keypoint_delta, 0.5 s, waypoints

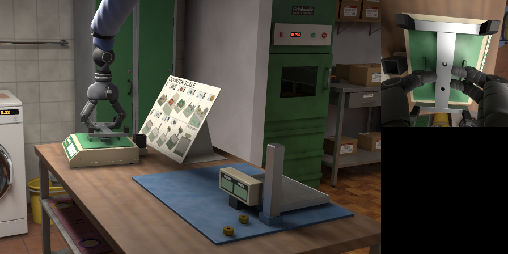R -302 392 1720, -1 100 0, -94 -1 -35, 26, tips 0 -27 159, 15 22 159, -15 22 160. Base. Camera 493, 1 21 98, 100 -3 0

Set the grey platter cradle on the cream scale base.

R501512500485499494513500505t500513494i500488494m500488494 B500500500
